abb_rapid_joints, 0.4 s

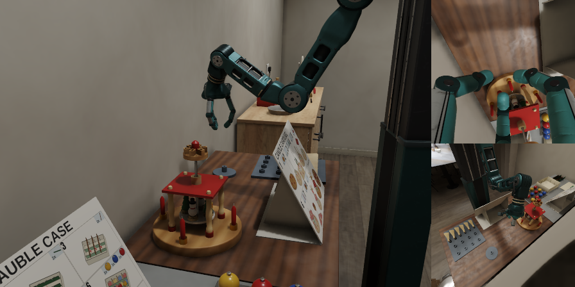R joints 11 21 104 -24 -100 -146, 480 -117 273, -10 8 -99, -57 81 12, 33, tips 0 -25 152, 22 13 153, -21 12 152. Torso joints 822. Base. Camera 341 1203 612, 11 -95 -29, -99 -11 -1
MoveAbsJ [11.4,21.0,103.9,-23.7,-99.7,-146.5], vmax, fine, tool0;
g_MoveTo 33.5;
Set_thumb [0.0,-25.2,152.3];
Set_index [21.8,12.6,152.5];
Set_middle [-21.4,12.4,152.2];
Set_torso [821.7];
Set_base [0.0,0.0,0.0];

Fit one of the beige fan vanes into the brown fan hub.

MoveAbsJ [27.2,15.4,103.1,-18.8,-93.3,-145.5], vmax, fine, tool0;
g_MoveTo 33.7;
Set_thumb [0.0,-25.3,152.3];
Set_index [21.8,12.7,152.5];
Set_middle [-21.5,12.5,152.2];
